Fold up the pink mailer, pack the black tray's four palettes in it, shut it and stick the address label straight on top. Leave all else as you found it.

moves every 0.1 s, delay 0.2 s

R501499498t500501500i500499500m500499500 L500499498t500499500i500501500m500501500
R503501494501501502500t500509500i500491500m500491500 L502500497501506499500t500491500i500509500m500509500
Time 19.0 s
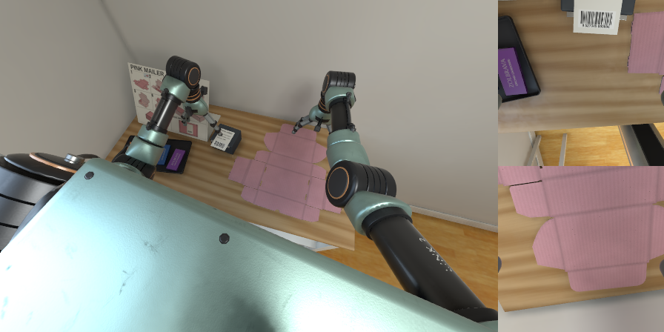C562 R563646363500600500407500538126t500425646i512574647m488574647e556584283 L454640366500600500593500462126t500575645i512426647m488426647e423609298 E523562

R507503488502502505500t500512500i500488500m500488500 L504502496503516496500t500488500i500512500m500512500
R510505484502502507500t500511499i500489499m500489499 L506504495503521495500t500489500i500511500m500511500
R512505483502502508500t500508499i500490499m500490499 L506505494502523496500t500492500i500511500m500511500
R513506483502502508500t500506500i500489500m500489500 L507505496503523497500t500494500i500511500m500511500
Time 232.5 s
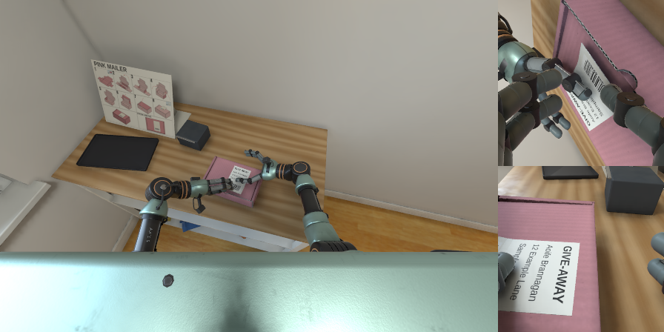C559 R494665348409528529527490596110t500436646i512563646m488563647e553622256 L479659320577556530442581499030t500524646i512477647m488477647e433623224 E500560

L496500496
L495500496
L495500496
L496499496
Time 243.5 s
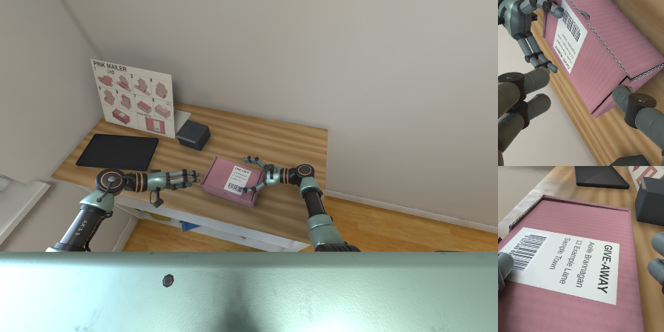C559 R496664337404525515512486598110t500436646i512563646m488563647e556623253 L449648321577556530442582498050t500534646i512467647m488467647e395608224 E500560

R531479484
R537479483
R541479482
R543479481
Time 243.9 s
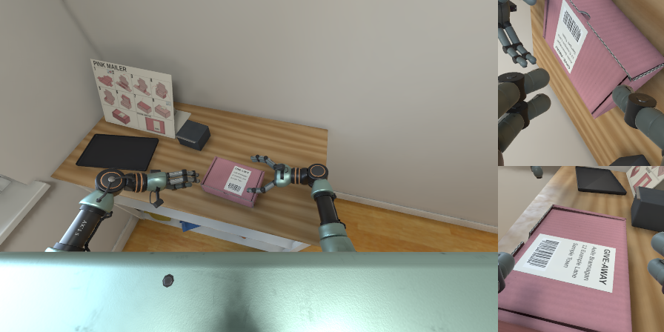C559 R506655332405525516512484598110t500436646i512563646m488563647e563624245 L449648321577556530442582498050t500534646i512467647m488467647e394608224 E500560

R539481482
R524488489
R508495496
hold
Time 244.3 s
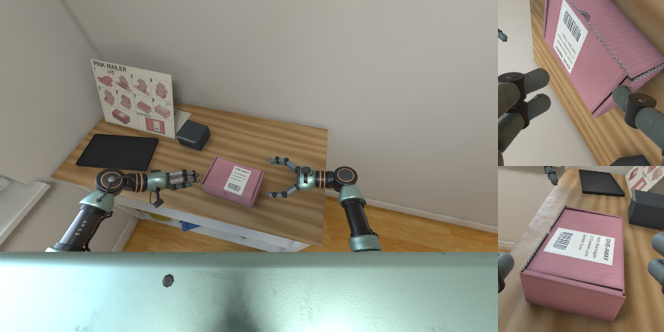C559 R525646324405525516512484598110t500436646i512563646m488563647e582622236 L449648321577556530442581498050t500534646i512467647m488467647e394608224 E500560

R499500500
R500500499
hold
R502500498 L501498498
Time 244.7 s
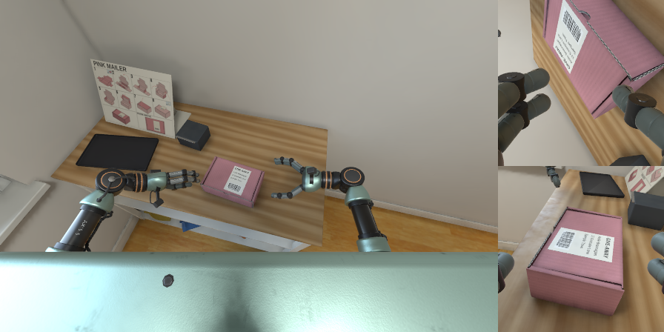C559 R526646324404525516512484598110t500436646i512563646m488563647e583622236 L449648321577556530442581498050t500534646i512467647m488467647e394608224 E500560

hold
hold
hold
hold
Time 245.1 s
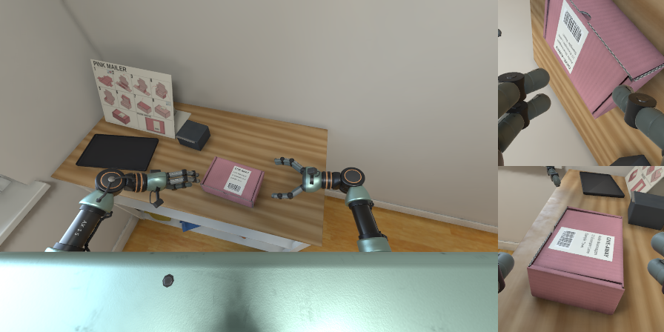C559 R526646324404525516512484598110t500436646i512563646m488563647e583622236 L449648321577556530442581498050t500534646i512467647m488467647e394608224 E500560

hold
hold
hold
hold
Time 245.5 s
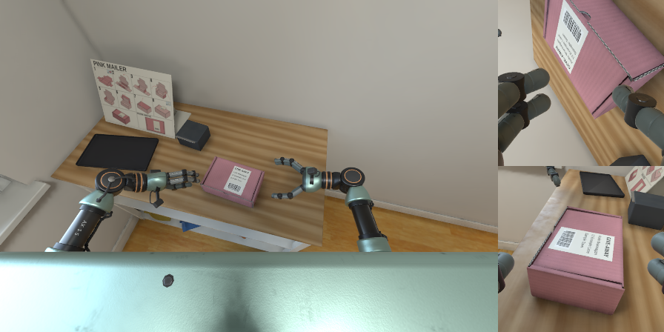C559 R526646324404525516512484598110t500436646i512563646m488563647e583622236 L449648321577556530442581498050t500534646i512467647m488467647e394608224 E500560

hold
hold
hold
hold
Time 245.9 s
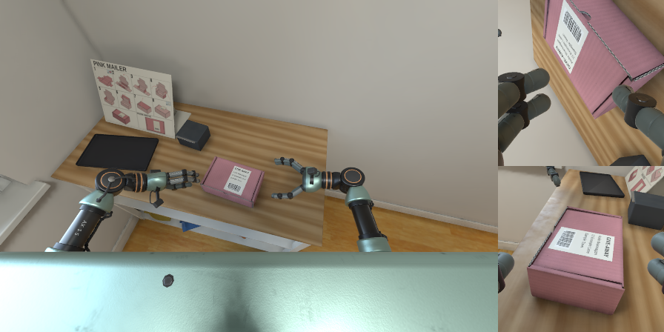C559 R526646324404525516512484598110t500436646i512563646m488563647e583622236 L449648321577556530442581498050t500534646i512467647m488467647e394608224 E500560

done
